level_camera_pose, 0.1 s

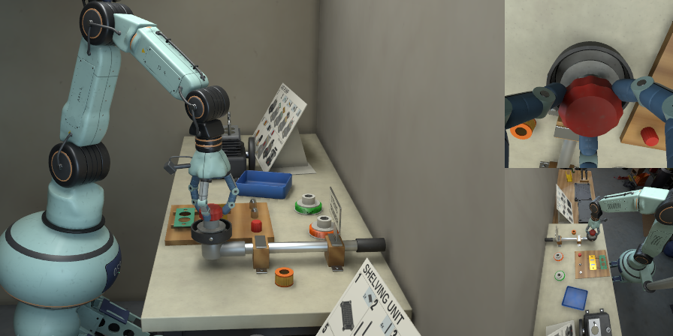R -100 532 1254, 0 100 0, 23 0 97, 46, tips 0 -30 146, 29 14 146, -27 15 146. Base. Camera 673, 0 32 95, 100 1 0
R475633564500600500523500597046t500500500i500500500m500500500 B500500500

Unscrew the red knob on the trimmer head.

R475633564500600500475500597031t500530484i461479475m539483477
